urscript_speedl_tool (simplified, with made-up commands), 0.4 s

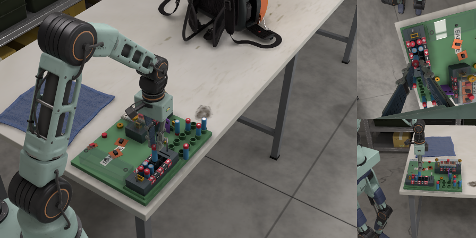R -71 1045 1087, 0 100 0, -84 0 54, 16. Base. Camera 2066, 0 66 75, 100 0 0

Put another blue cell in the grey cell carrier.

speedl(in_tool([0.001, -0.002, 0.119, 0.00, 0.00, 0.00]), a=5)
rq_move(234)
set_base([0.000, 0.000, 0.000])
